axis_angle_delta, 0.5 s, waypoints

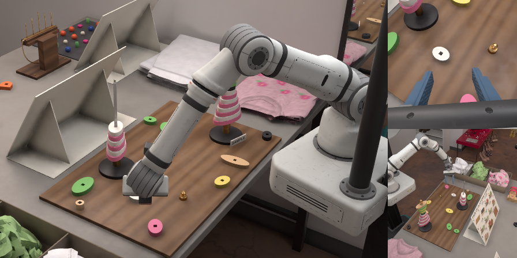R 357 464 110, 51 -49 -70, -70 -72 -1, 59. Camera -638 1394 1144, 57 -63 -52, -73 -69 4

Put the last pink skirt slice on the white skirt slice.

position: -5.4 1.8 -3.4; rotation: 0.10 0.05 0.99 0.8
